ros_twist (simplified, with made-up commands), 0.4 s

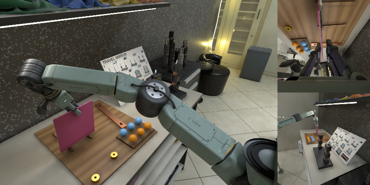R 875 77 196, 9 -50 -86, 99 -5 14, 15. Base. Camera 320 401 625, 51 -70 -50, -81 -59 1

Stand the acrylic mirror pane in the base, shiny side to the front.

twist: {linear: {x: 0.000, y: 0.001, z: 0.000}, angular: {x: -0.01, y: -0.01, z: 0.00}}
gripper: {position: 0.000}
cmd_vel: {linear: {x: 0.000, y: 0.000}, angular: {z: 0.000}}
